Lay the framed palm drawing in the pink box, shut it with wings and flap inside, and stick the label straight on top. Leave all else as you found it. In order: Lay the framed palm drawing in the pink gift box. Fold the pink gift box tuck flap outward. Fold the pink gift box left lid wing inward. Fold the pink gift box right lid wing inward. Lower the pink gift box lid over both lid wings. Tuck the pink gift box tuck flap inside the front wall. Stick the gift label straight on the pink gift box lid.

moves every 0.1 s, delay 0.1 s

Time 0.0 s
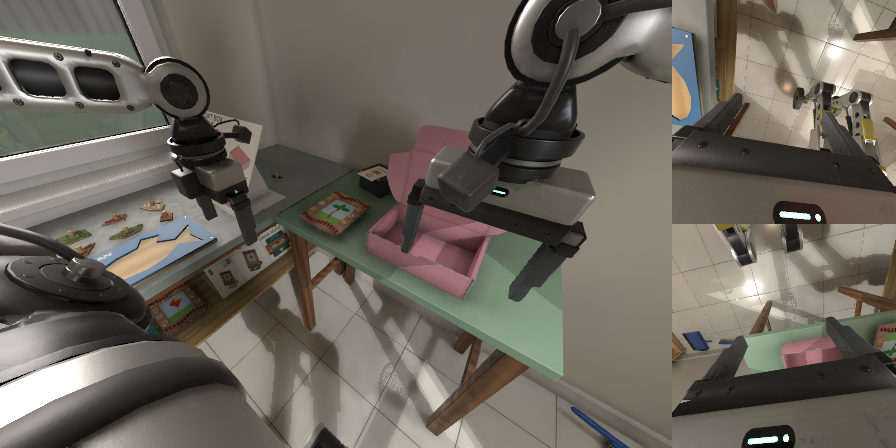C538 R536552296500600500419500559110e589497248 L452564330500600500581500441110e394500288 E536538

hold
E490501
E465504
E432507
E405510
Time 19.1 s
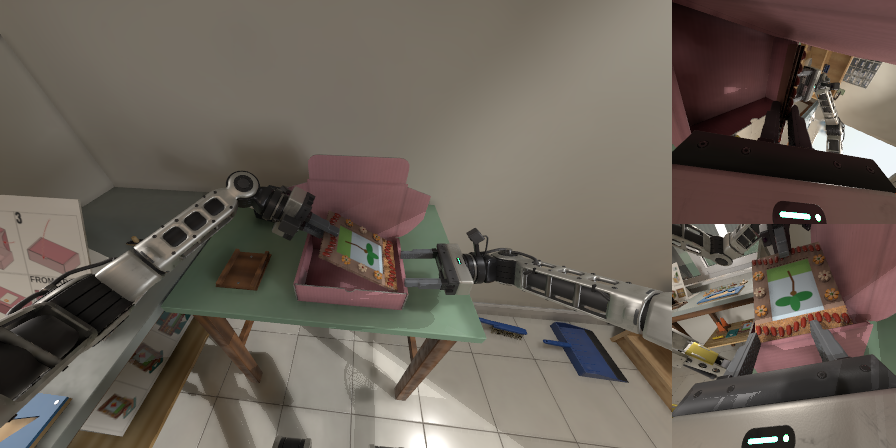C541 R539606333402514511511500599070e611561269 L501591343585552491551414494012e413574290 E504541

L504521500
L502514500
L501509500
hold
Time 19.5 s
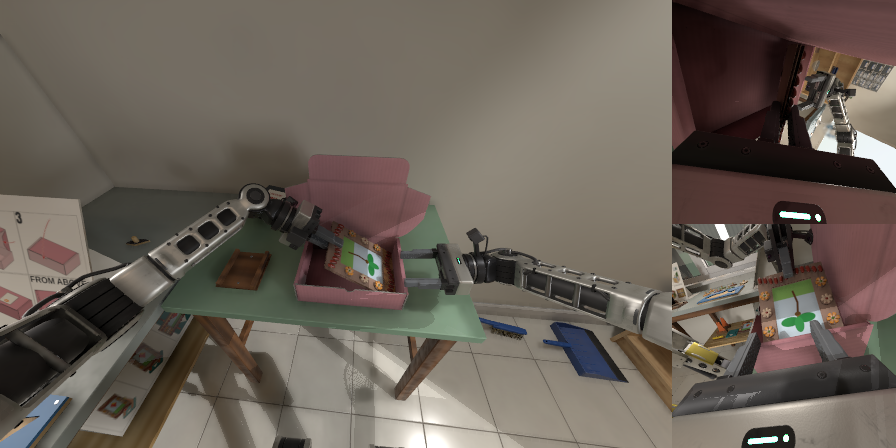C541 R539606333402514511511500599070e612561269 L503599343583554491554416493012e416576289 E504541

hold
hold
L500500501499500500518
hold
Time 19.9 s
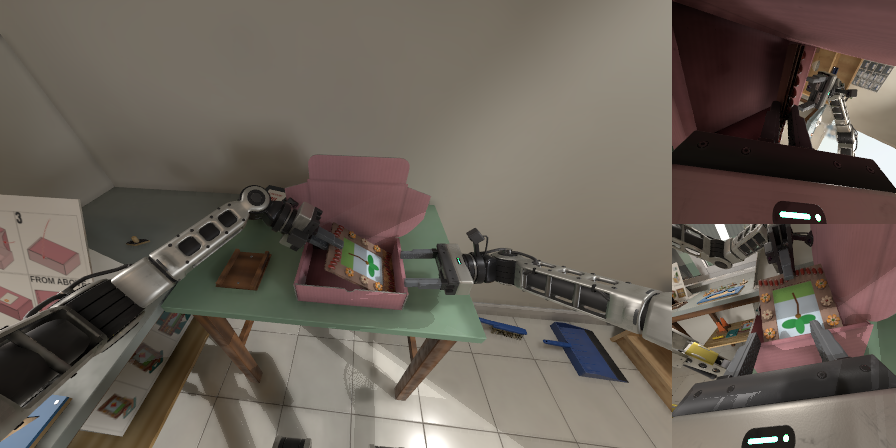C541 R539606333402514511511500599070e611561269 L503600343583554491554416493013e416576289 E504541

L501500500500500500500
hold
L500501500
hold
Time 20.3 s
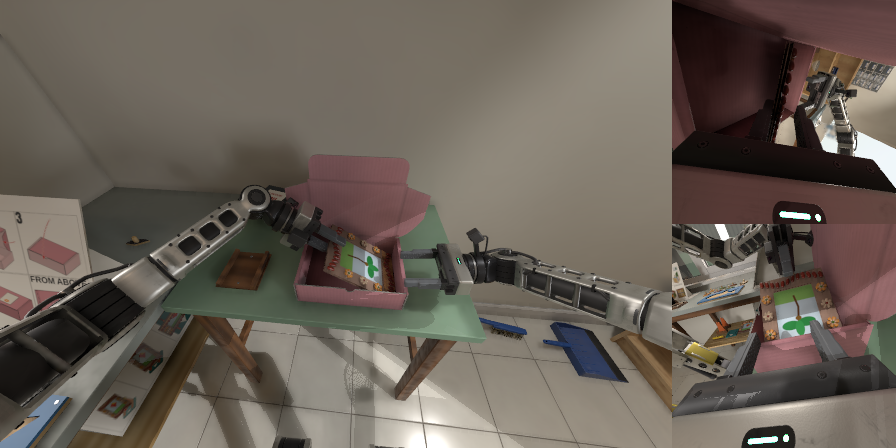C541 R539606333402514511511500599070e611561269 L503600343583554491554416493030e416576289 E504541

L500501501500500500525
hold
hold
hold
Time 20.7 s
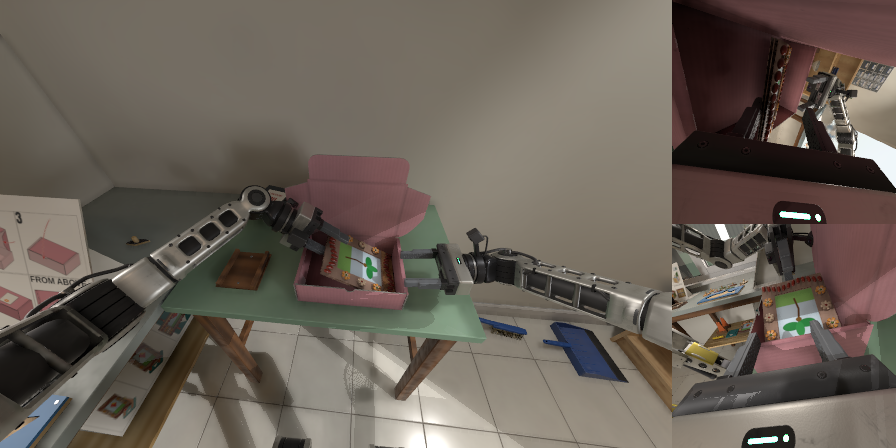C541 R539606333402514511511500599070e611561269 L503600343583554491554416493055e416576289 E504541

L500501500500500501525
L499504500500500503500
L499509501500500506500
L499514501501500511500
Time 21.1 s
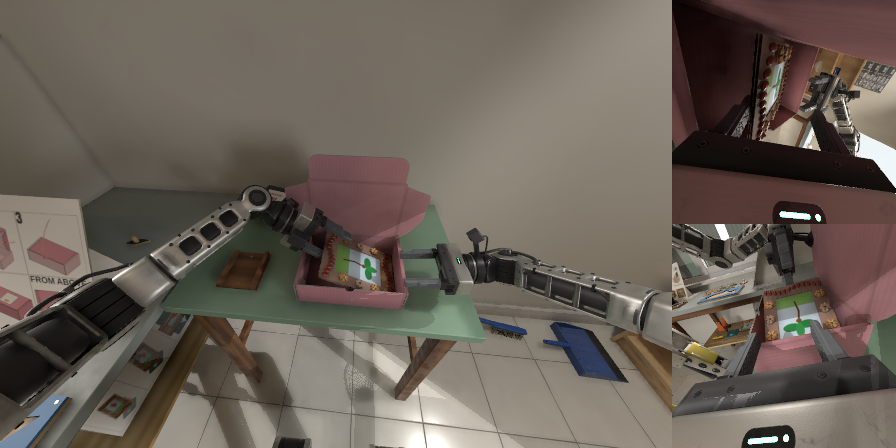C541 R539606333402514511511500599070e612561269 L502601343582557491556418493080e416576290 E504541

L499518501502500515500
L499519500502500517500
L500518500502500519500
L500517501502500520500
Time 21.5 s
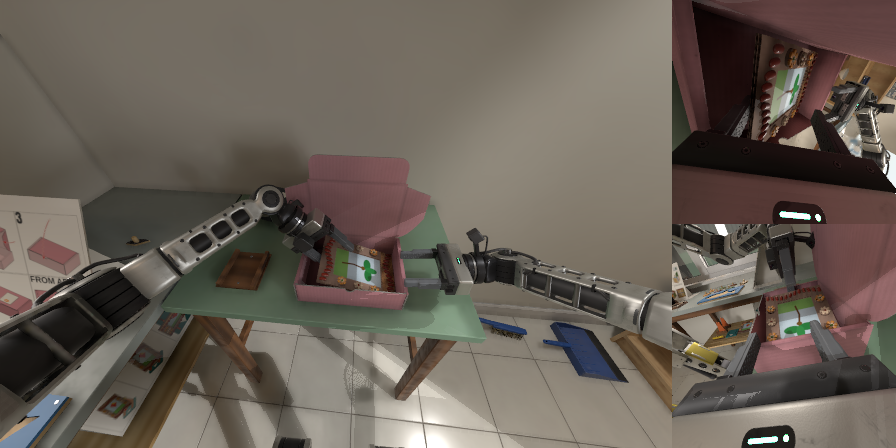C541 R539606333402514511511500599070e612561269 L502608343567574493573432492080e418573292 E504541

L499517501502500520500
L497517501502499519500
L497516500502500519500
L497516500502500518500e516490511
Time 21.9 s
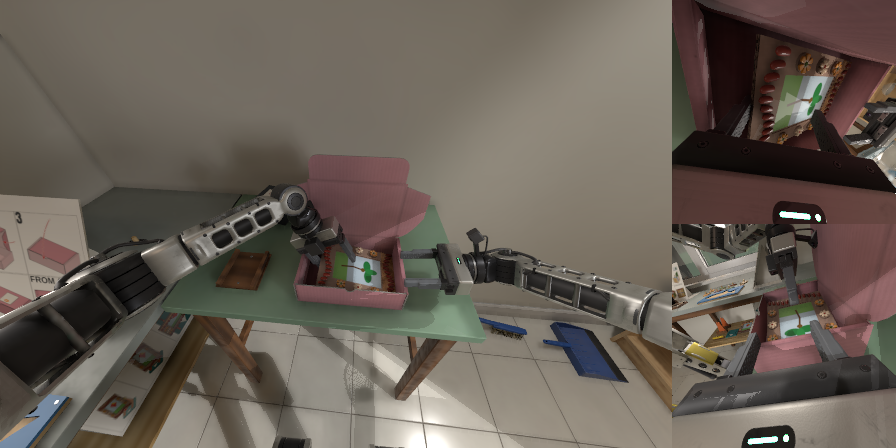C541 R539606333402514511511500599070e612561269 L501616344543590496589456490080e423570297 E504541

L496515501502500516500
L496513501502500513500
L496510501501500511500
L496507501501500509500
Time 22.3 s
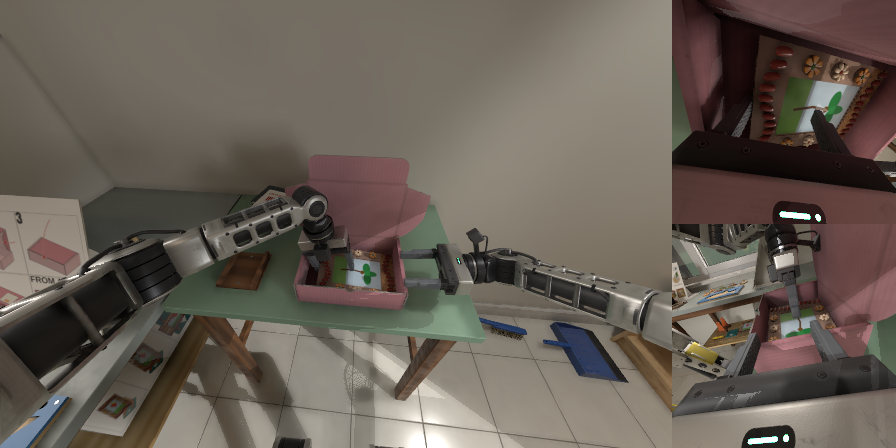C541 R539606333402514511511500599070e611561269 L500621344523597498597477489080e429567301 E504541

L494504502501500508487
L491502502501500508500
L490501501500500507483
L490502501500500505500
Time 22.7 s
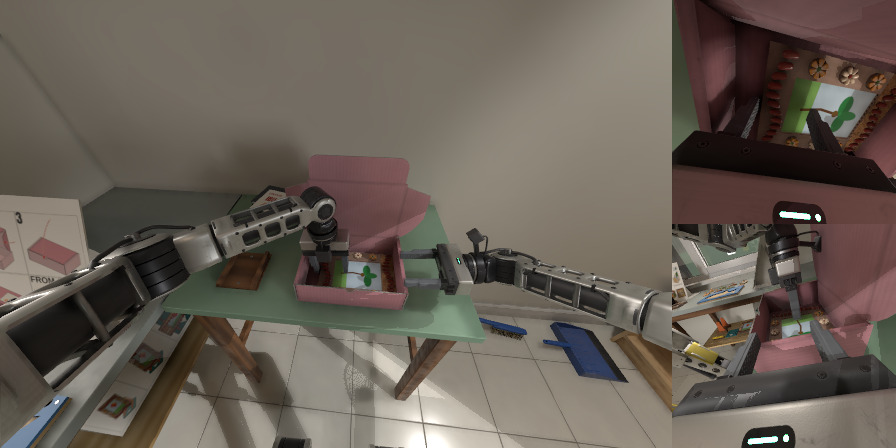C541 R539606333402514511511500599070e611561269 L497623344510599500599490489054e432565302 E504541

L490502502500500504487
L489501502
L490500501500500501494
L493500501
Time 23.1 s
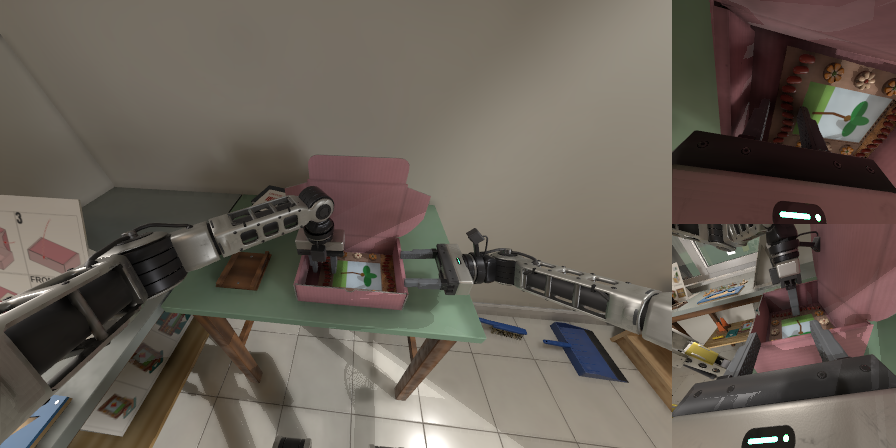C541 R539606333402514511511500599070e611561269 L492623345506600500599494489033e432564303 E504541

L496498501
L498495500
L500488500
L501477500
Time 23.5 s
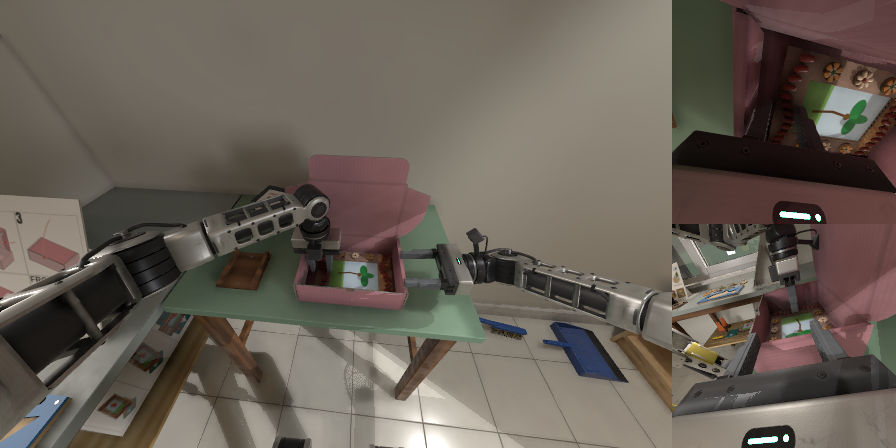C541 R539606333402514511511500599070e611561269 L491622345506600500599494489033e430564302 E504541

L501465500499500498506
L499457500498498496500
L497453499495495493509e488482504
L493455496489491490500
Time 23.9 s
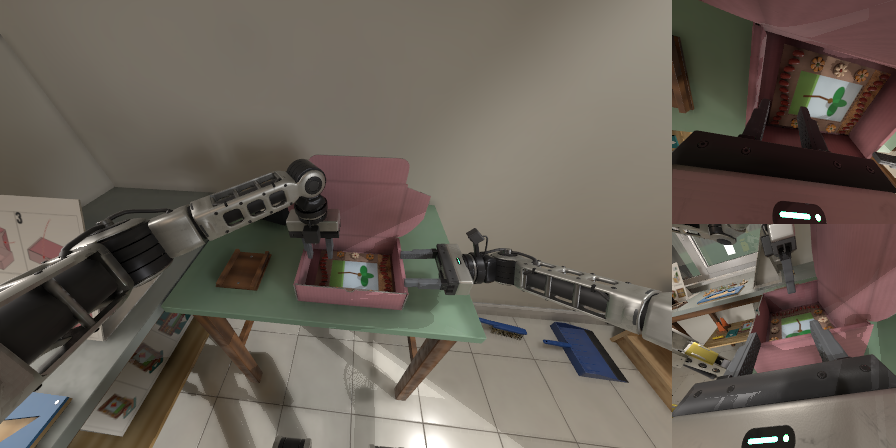C541 R539606333402514511511500599070e611561269 L490606345510599498599490491044e427559304 E504541

L489458495483487487500
L486461493479484485500
L484462493477482484500
L484462493476481483500
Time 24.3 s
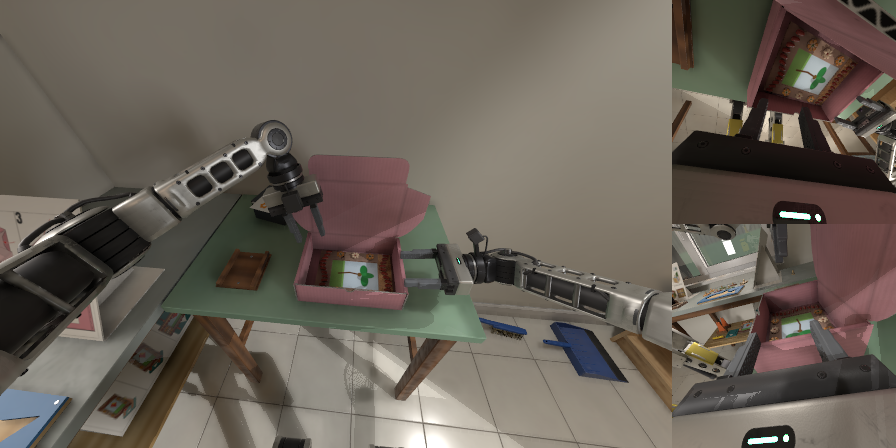C541 R539606333402514511511500599070e611561269 L485588342532592478595472516044e421555304 E504541

L485463495476480483500
L487465498476480484500
L489468504476481484500
L493472511476481483500
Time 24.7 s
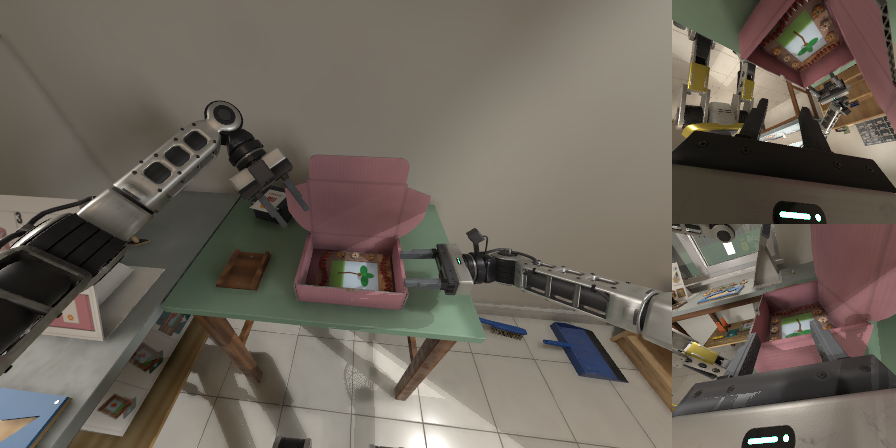C541 R539606333402514511511500599070e612561269 L479572340561570463576463554044e414555301 E504541

L496476517477481483500
L498479521477481483500
L500480524477481483500
L500482526477481484500
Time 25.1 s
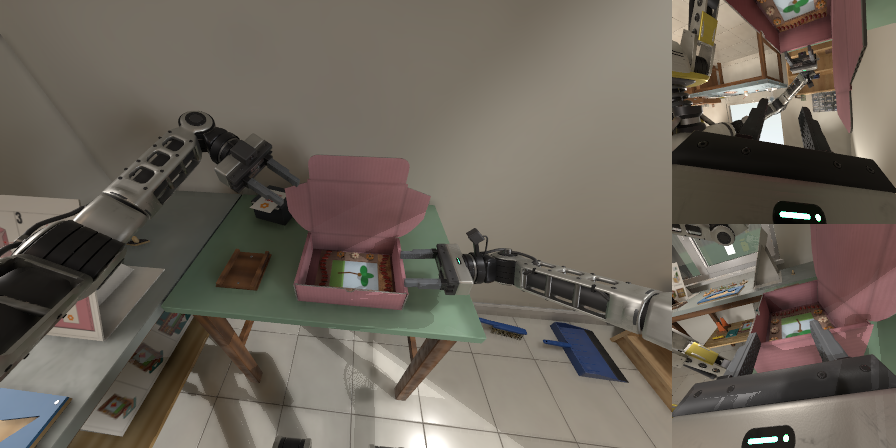C541 R539606333402514511511500599070e611561269 L477561348585538465547471583044e413558299 E504541

L501484529477481484500e503506500
L503488534479483485500
L504494534482485487500
L505497527488489491500
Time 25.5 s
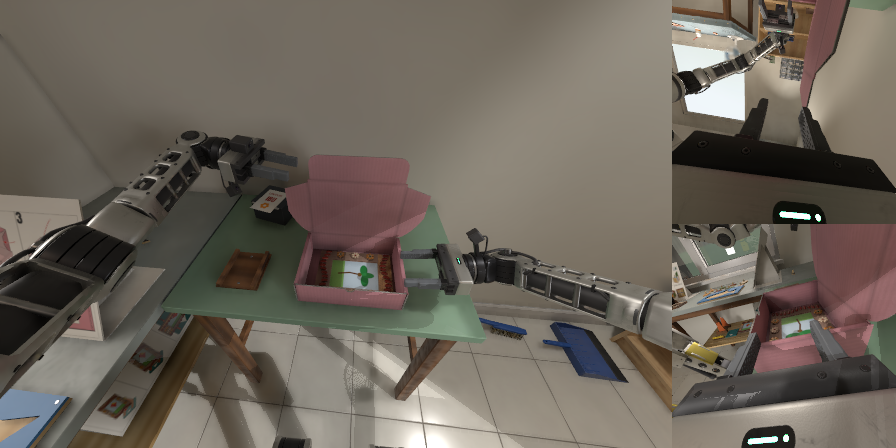C541 R539606333402514511511500599070e612561269 L478555361598508481520493598044e416560300 E504541

L504499518493493495500
L503499509497497498500
L501500503
hold
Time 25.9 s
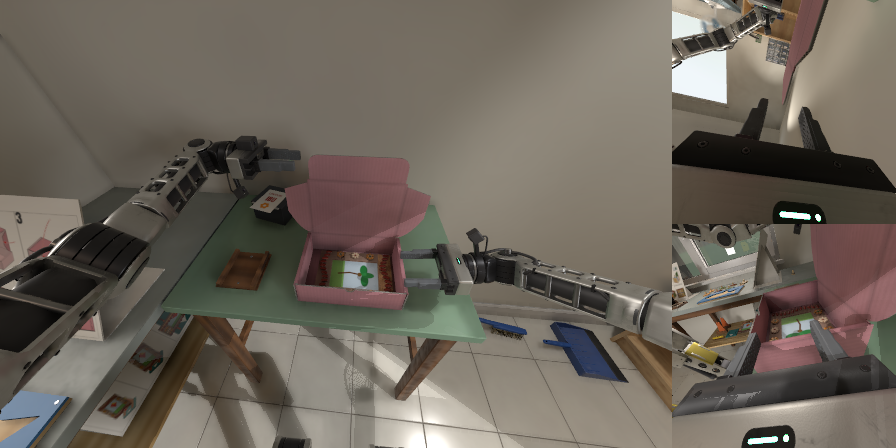C541 R539606333402514511511500599070e611561269 L479555367599500489511502599044e420560301 E504541

hold
L504501500
L510501499
L517501499501500500500
L521501499
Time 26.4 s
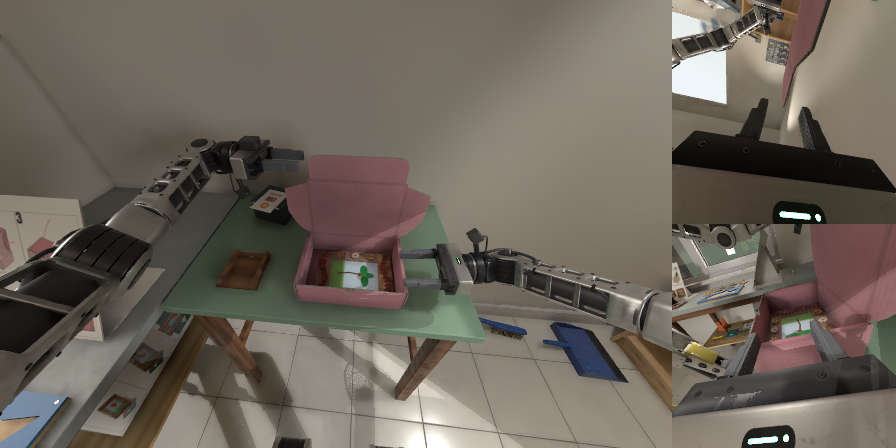C541 R539606333402514511511500599070e611561269 L482555367599500489511502599044e420561301 E504541

L519501499501500500500
L514500499501500500460
L508500499501500500460
L503501500500500500473
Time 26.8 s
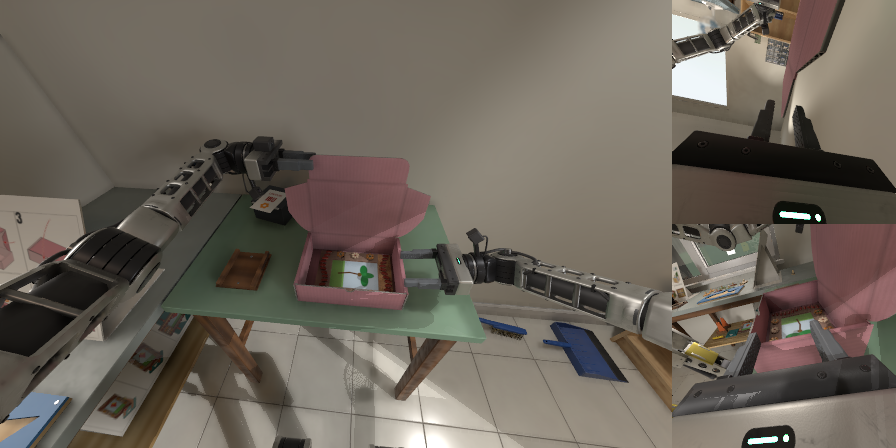C541 R539606333402514511511500599070e611561269 L489555366599500489511500599011e423562301 E504541

hold
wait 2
L500501500501500500500
L500501499504500500500
L500502497509500499500
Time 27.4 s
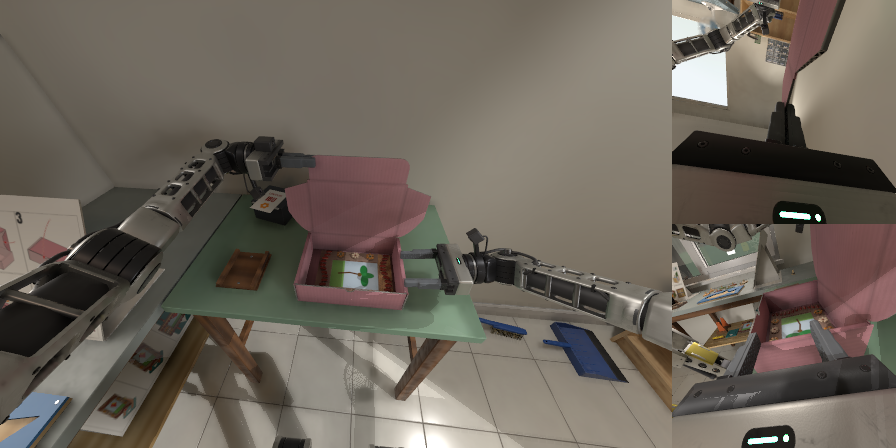C541 R539606333402514511511500599070e611561269 L489555366599500489511498599002e423563301 E504541

L500503494519500498500
L499504491527500497500
L499506489533500496500e491512490
L499508488536500496500
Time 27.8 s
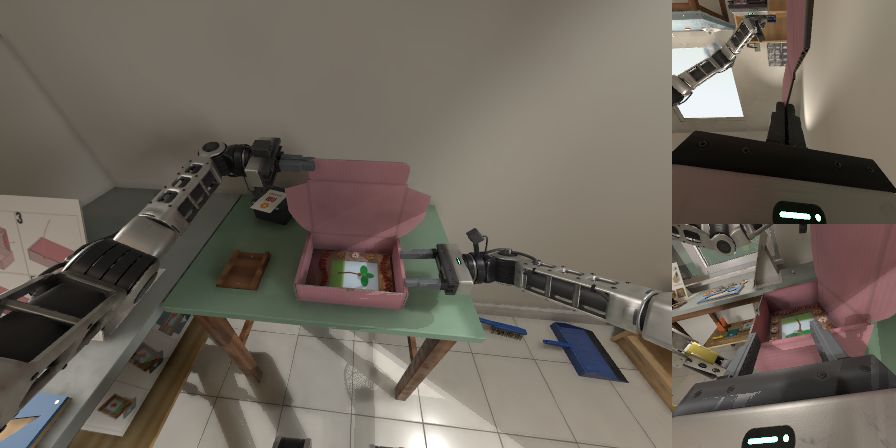C541 R539606333402514511511500599070e611561269 L489555363599500490510469595002e421566299 E504541

L499510489537500496500
L499511490537500496500
L499512492537501496500
L500513493537501496500
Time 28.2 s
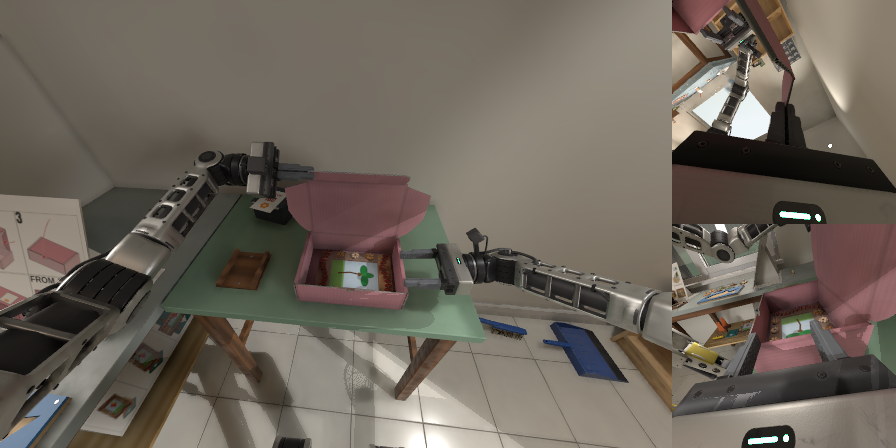C541 R539606333402514511511500599070e611561269 L488558358600500490506425566002e419571295 E504541

L500514494537501496500
L500514496537501496500
L500515498537501496500
L500514499537501496500
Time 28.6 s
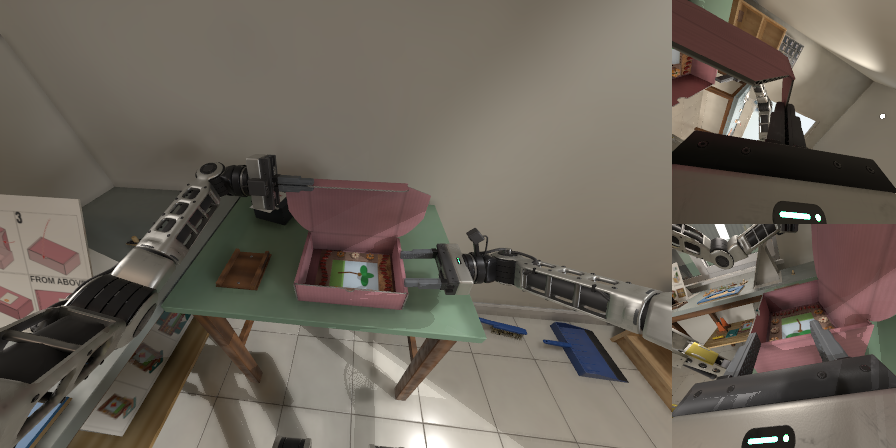C541 R539606333402514511511500599070e612561269 L488564355599500490502402518002e420576291 E504541

L500514501537500496500
L500513503537500496500
L500512505537500496500e506499502
L500512507537499496500
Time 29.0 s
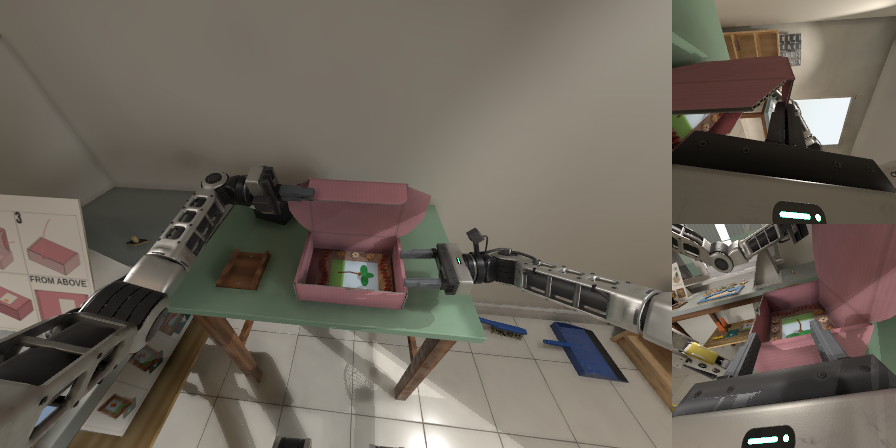C541 R539606333402514511511500599070e611561269 L488570356599500489496406466002e424579291 E504541

L501510509537499496500
L501509510536499496500
L500507509531499497500
L500505507523499497500
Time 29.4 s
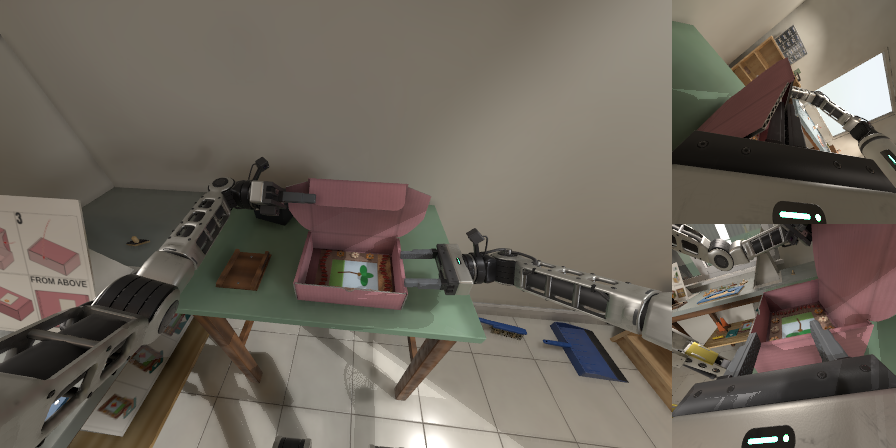C541 R539606333402514511511500599070e611561269 L489575358599500489492431428002e427578293 E504541

hold
L500498500498500500500
L499494495484500501500
L498492493474500502500
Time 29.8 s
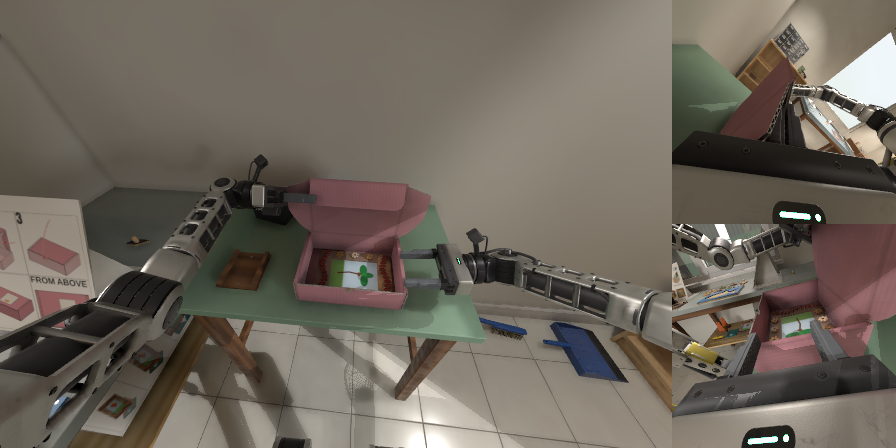C541 R539606333402514511511500599070e611561269 L489575360599501489492442419002e429577294 E504541

L498490492468500502500
L498489492465500503500e488502494
L499488493464500503500e488500496
L499488494466501503534e490499498
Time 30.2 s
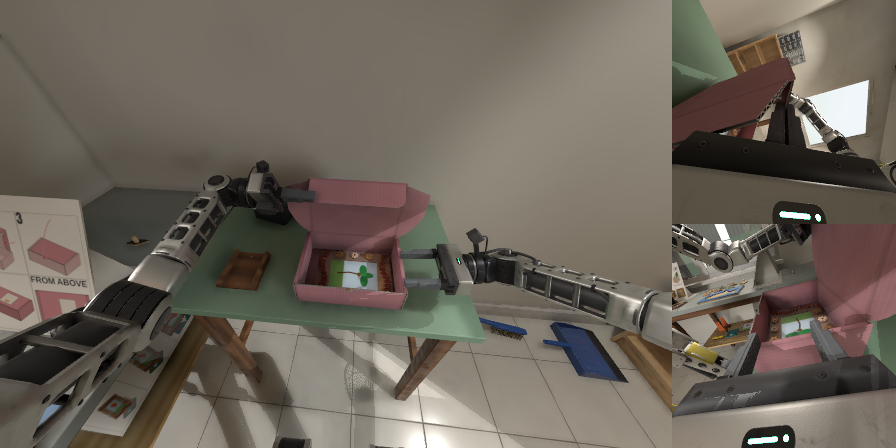C541 R539606333402514511511500599070e611561269 L488571356600501490496411455002e425579291 E504541

L499489496470501502500e493498500
L499491498474501502500
L499492500477500502500
L496493501480500502500
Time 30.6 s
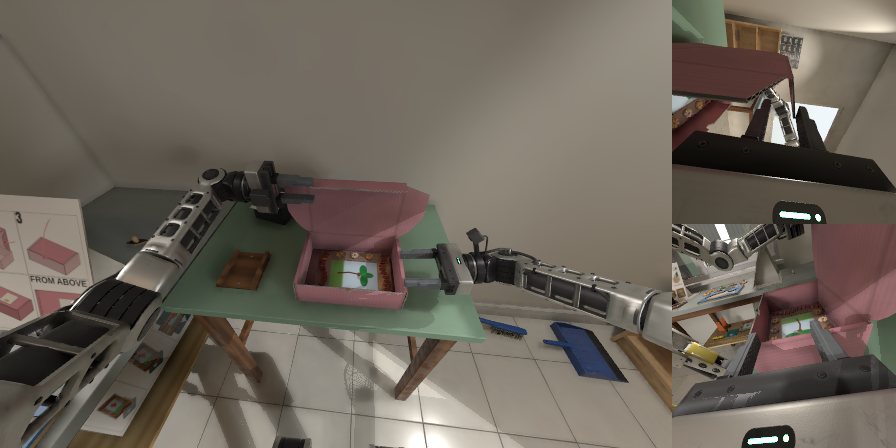C541 R539606333402514511511500599070e612561269 L488566355599500489500400496036e421578291 E504541

L489494502481500502500
L482495503480499502510
R503503499 L477495506478495502500
R505499500 L476496508476490502500
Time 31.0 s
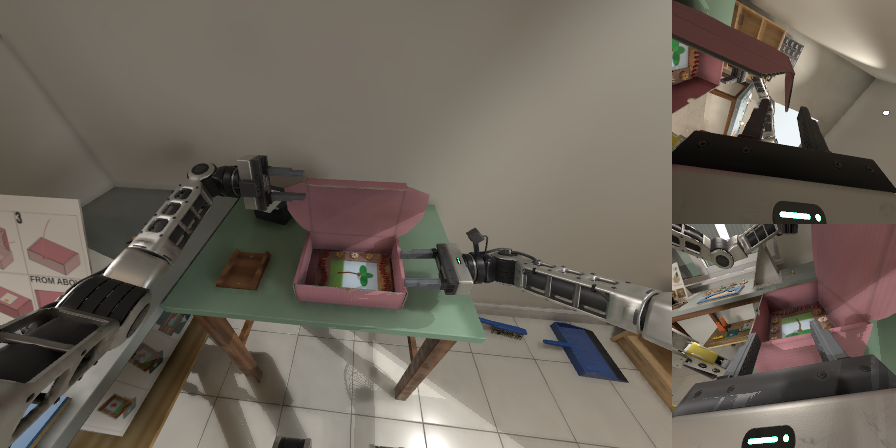C541 R539606333402514511511500599070e611561269 L482564356600500491503403525046e418576291 E504541

R510490502499500496500 L477498510474486503500
R516481505499499494476e509478501 L479499510472484504500
R525476509499499490500 L481501510470483505500
R531475513499500487500 L484506510469483505500
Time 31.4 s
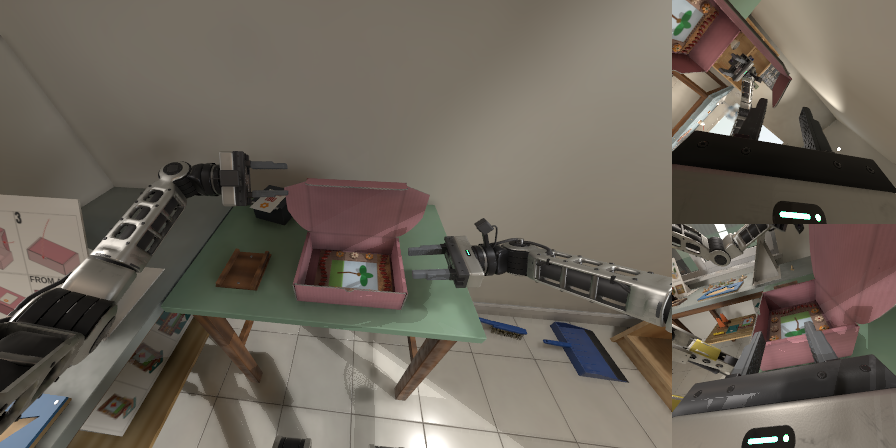C541 R544601334403521510510500599046e614556268 L473562360599506511498421561046e409575285 E504541

R531473517499501487500 L487512509469484505500e477489489
R526471522499502488500 L490516508470485505500
R518469528499503491500 L491519508469485505500
R511468532499504493500 L493521507469486506500
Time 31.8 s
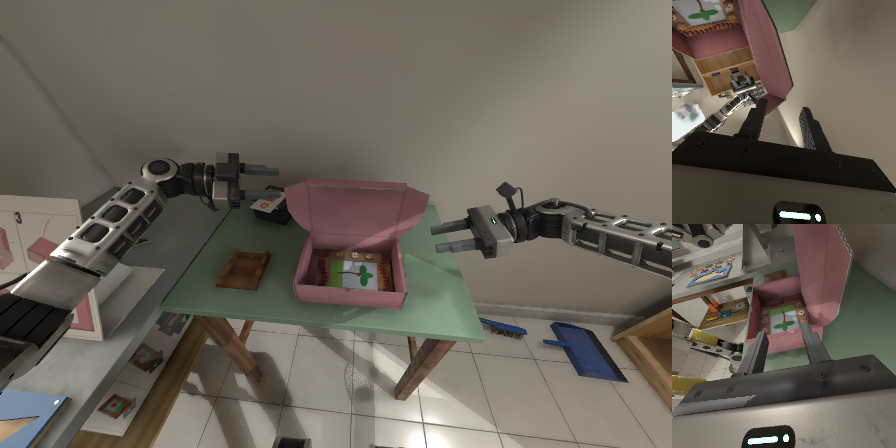C541 R557589343408538512513500599046e617544268 L468568364593523527485454588046e399571281 E504541

R507468533499505495500 L493522506470486506500
R506470531499505496500 L494520505472487505500
R504477524499504497500 L495515504479490504500
R502485516500503498500 L497510502486494503500
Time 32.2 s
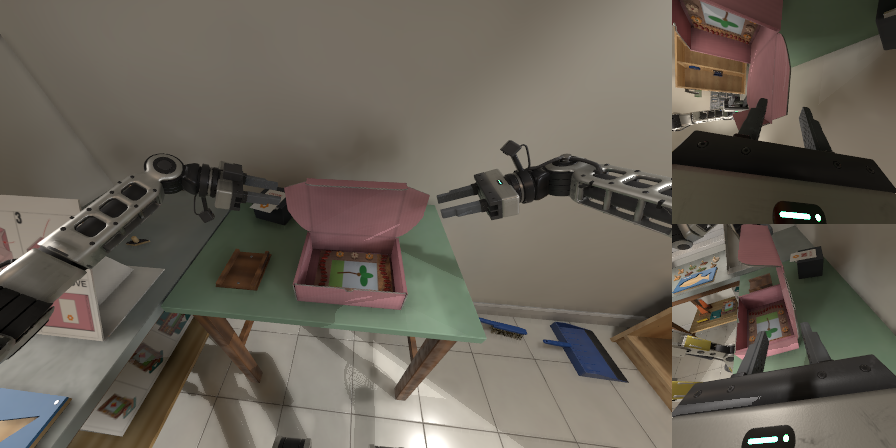C541 R560576356412545517519500598046e613538275 L465577366585543531470492595046e396566282 E504541

R501493507 L498505501493497501500
hold
R500500500500500500500 L500500500
hold
R499501501
R494501501500499500500
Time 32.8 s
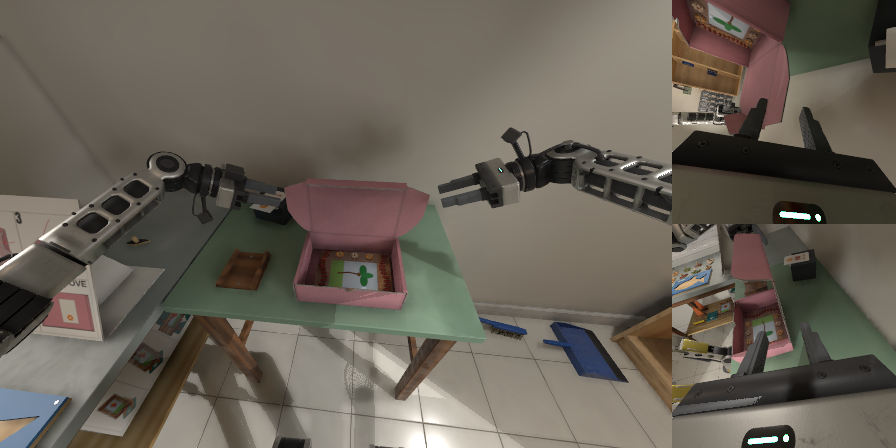C541 R560573358413546518521500598046e612536277 L464578367583547530466500594046e396564283 E504541

R487501502499497500500
R477502504499495500500
R469503505499493499500e481498519
R466503505499494499500
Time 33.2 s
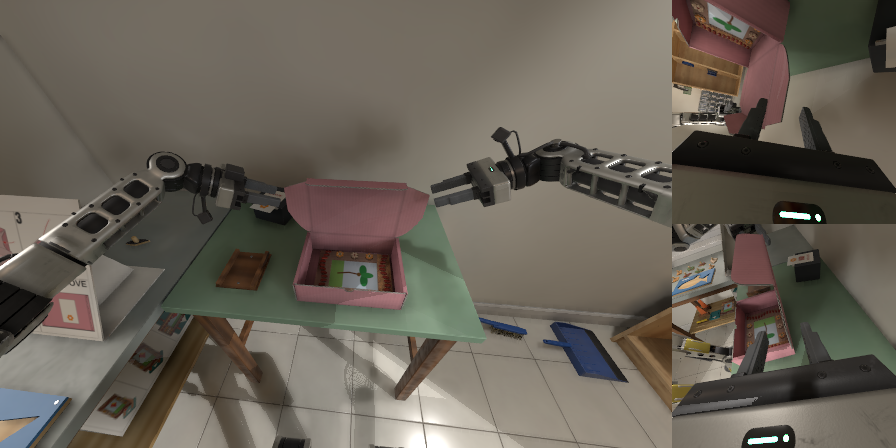C541 R555573360413546515517501599046e609536281 L464578367583547530466500594046e396564283 E504541

R466503505500496500500
R468504503500498500500
R472504503500499500500
R479502502
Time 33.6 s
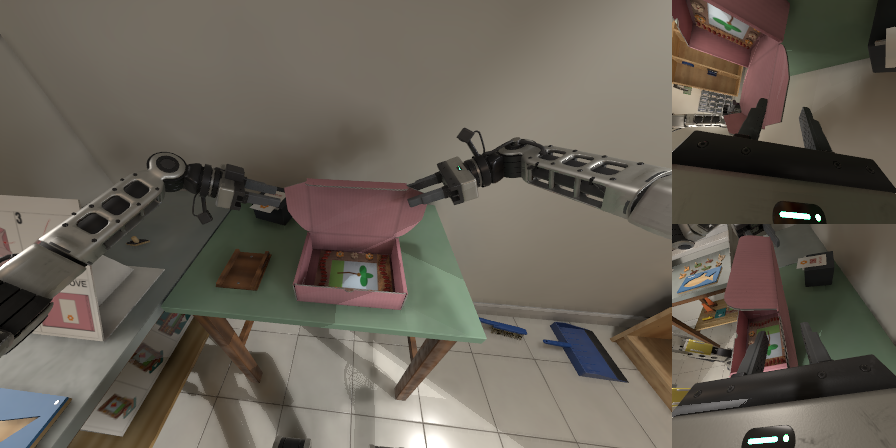C541 R540575361412547508510502599046e601537287 L464579367583547530466500594046e396564283 E504541

R487502502
R494501501
R498500500
hold
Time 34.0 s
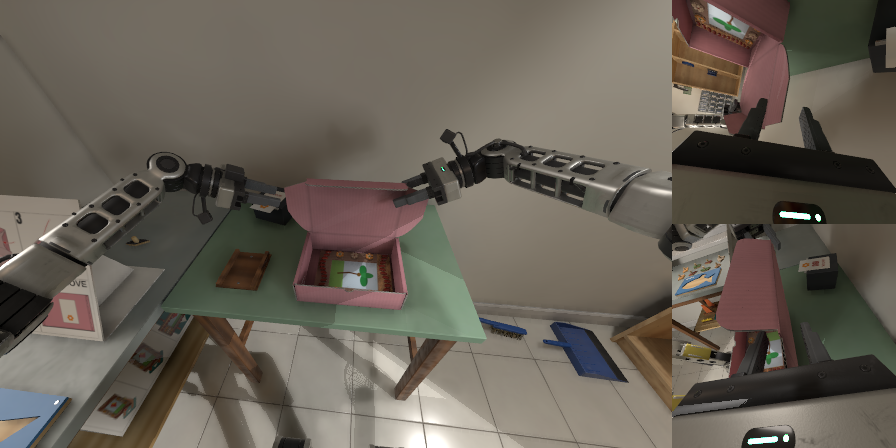C541 R534576362412547508510502600046e599537289 L464579367583547530466500594046e396564283 E504541

R500500500500500500460
R500500500500500500460
R500500500500500500474
hold
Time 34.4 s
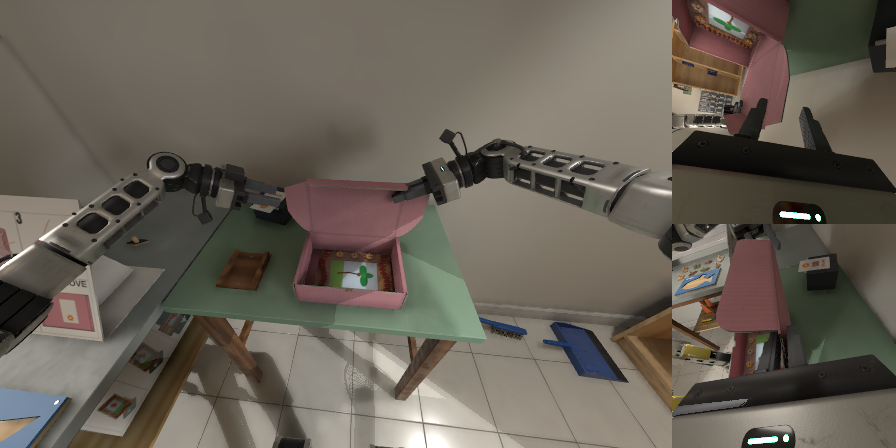C541 R534576362412547508510502599003e599537289 L464579367583547530466500594046e396564283 E504541

hold
hold
L501500500
L504500500500497499500
L509500499501494498500
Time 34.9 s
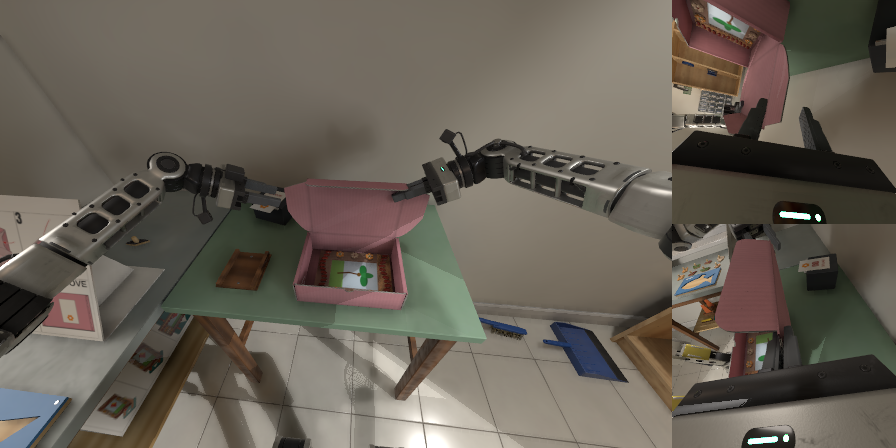C541 R534576362412547508510502599003e599537289 L464579367583546531466500594046e396565283 E504541

L515501498502490495500
L519501497503487493500
L519500494503487493500
L516500490502490494500
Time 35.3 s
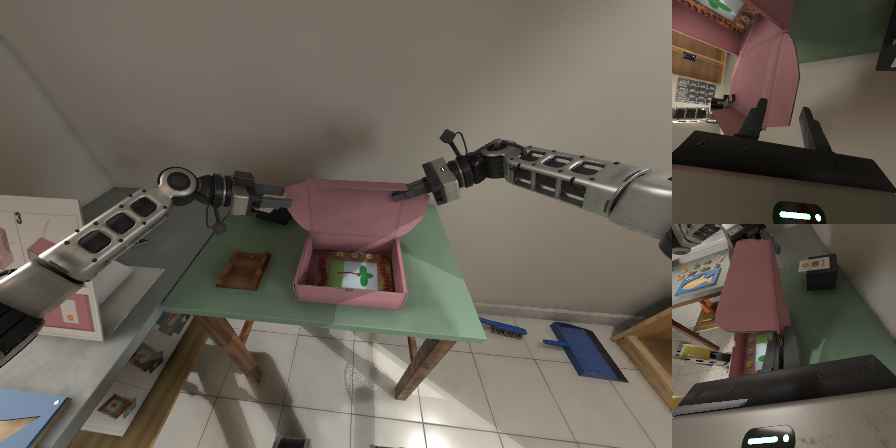C541 R534576362412547508510502599003e599537289 L471579366580539545451500587046e394567279 E504541

L512500485502494495500
L509500481502497495500e490500486
L510500479503499495500
L513500479504501495500
